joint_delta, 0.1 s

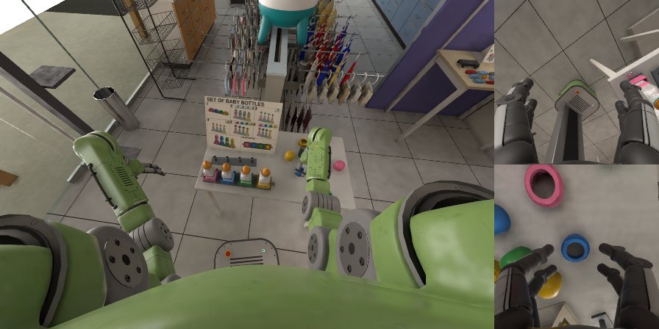R joints 19 4 35 54 141 116 -23, 509 -341 62, -1 0 -100, -82 57 1, 68, tips 19 -42 147, 18 42 147, -18 42 147, -18 -42 146. L joints 31 -26 81 57 121 146 -138, 410 395 216, 0 0 -100, 67 -75 0, 126, tips 18 74 147, 18 -74 147, -18 -74 147, -18 74 147. Torso joints 759. Base. Camera 100 -6 848, 50 -4 -87, -8 -100 0

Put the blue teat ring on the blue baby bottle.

R500502489500511481509501t500500500i500500500m500500500r500500500 L500501500499500500500500 B500500500
